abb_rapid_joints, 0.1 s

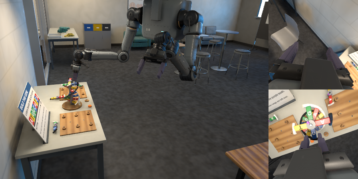R joints 7 7 37 88 -12 -86 16, 437 -542 249, 16 -13 -98, -66 -75 0, 30. L joints 14 12 2 123 -12 -89 26, 573 314 548, 73 18 -65, 24 -97 0, 94. Torso joints 707. Base. Camera 1301 844 854, -70 -59 -40, -66 75 4
T_ROB_R: MoveAbsJ [7.3,7.4,36.8,87.8,-12.2,-86.0,16.2], vmax, fine, tool0;
T_ROB_R: g_MoveTo 29.9;
T_ROB_L: MoveAbsJ [14.0,11.7,1.8,123.1,-11.8,-89.4,26.0], vmax, fine, tool0;
T_ROB_L: g_MoveTo 94.0;
Set_torso [706.6];
Set_base [0.0,0.0,0.0];

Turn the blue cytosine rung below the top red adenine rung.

T_ROB_R: MoveAbsJ [7.8,7.4,37.4,86.7,-12.6,-85.7,15.6], vmax, fine, tool0;
Set_base [-0.1,0.0,0.0];
